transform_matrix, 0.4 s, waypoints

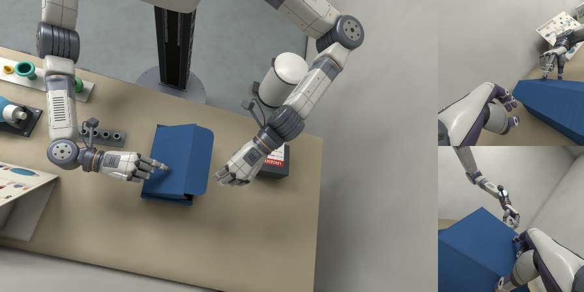R 605 125 902, -5 73 -68, -4 68 73, 63, tips 15 -6 125, 15 100 125, 6 44 74, -10 40 66, -22 39 60. L 583 319 959, 24 -28 -93, -85 40 -34, 14, tips 15 -32 125, 24 -62 125, 6 -61 125, -10 -40 66, -21 -39 59. Camera 745 222 1612, -34 10 -93, -20 96 18
right matrix: -0.998 -0.044 -0.050 0.605 -0.067 0.680 0.730 0.125 0.001 0.732 -0.681 0.902; gripper: 0.063; thumb: 0.015 -0.006 0.125; index: 0.015 0.100 0.125; middle: 0.006 0.044 0.074; ring: -0.010 0.040 0.066; little: -0.022 0.039 0.060
left matrix: -0.469 -0.850 0.239 0.583 -0.872 0.402 -0.280 0.319 0.142 -0.340 -0.930 0.959; gripper: 0.014; thumb: 0.015 -0.032 0.125; index: 0.024 -0.062 0.125; middle: 0.006 -0.061 0.125; ring: -0.010 -0.040 0.066; little: -0.021 -0.039 0.059

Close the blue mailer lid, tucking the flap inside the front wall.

right matrix: -0.996 -0.060 -0.060 0.605 -0.085 0.707 0.702 0.128 0.000 0.705 -0.709 0.900; thumb: 0.016 -0.006 0.125; index: 0.015 0.100 0.126; little: -0.021 0.039 0.060
left matrix: -0.465 -0.852 0.240 0.583 -0.883 0.425 -0.202 0.297 0.070 -0.305 -0.950 0.965; gripper: 0.015; index: 0.025 -0.062 0.125; middle: 0.006 -0.061 0.126; little: -0.021 -0.039 0.060
